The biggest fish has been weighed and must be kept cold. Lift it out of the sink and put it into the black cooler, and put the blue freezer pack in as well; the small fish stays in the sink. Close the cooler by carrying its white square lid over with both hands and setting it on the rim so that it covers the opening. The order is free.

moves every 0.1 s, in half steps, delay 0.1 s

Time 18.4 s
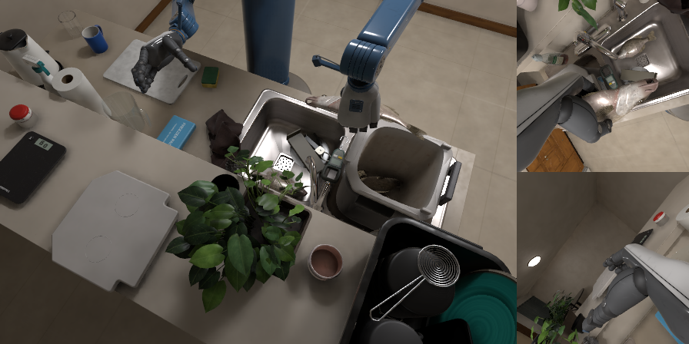C565 R418688419538496408408490462136t521484675i530648677m506649678r482650673l460647646e406734590 L566700396538567564509428569040t522456674i530394678m506395678r483396673l460388655e603635473

L562488460489536491500
L569490453489534493500
L573490451489534493500
L573490451487536491500e514490503
L573492451487538491500l500501500e520490506
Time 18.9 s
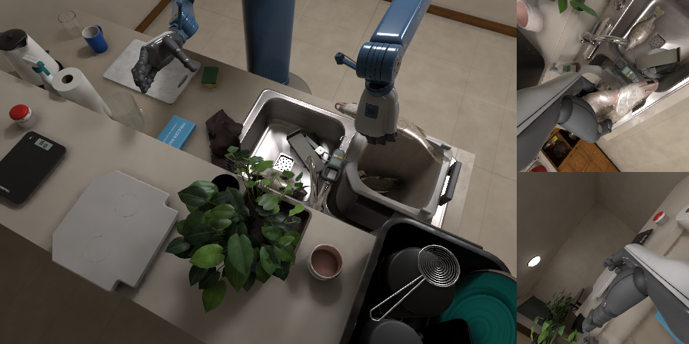C565 R418688419538496408408490462136t521485675i530648677m506649678r482650673l460647646e406734590 L585699383561567543526432569040t522456674i530394678m506395678r483396673l461390655e607633474

L575490451487536493500
L575490451487536493500
L575496453487536493500
L564508458485534492500
L552522465482532494500
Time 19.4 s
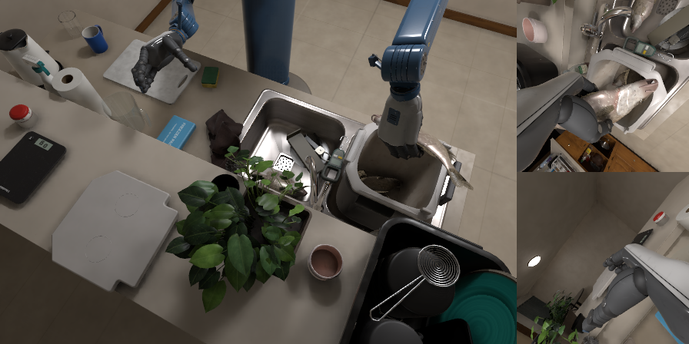C565 R418688419538496408408490462136t521484675i530648677m506649678r482650673l460647646e405735590 L605698367575564514543436564040t523456674i530394678m507395678r483396673l461391655e615632477

L535538475480528496500e551524517
L524550484480526498500e552528519
L515560491480524500500e554534523
L508568497480522502500e550542523
L506574501480518504500t501477492r499502500l500501500e544550520
